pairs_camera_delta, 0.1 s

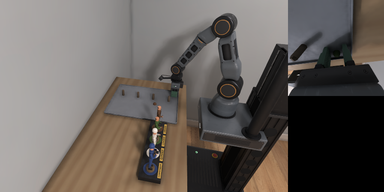R 202 -17 1181, -3 81 58, 19 -57 80, 35. Base. Camera 683, 3 -81 -58

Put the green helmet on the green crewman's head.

position x=+0 y=+0 z=+0 grip=-35 | base forward=+0 left=+0 turn_left=+0.0
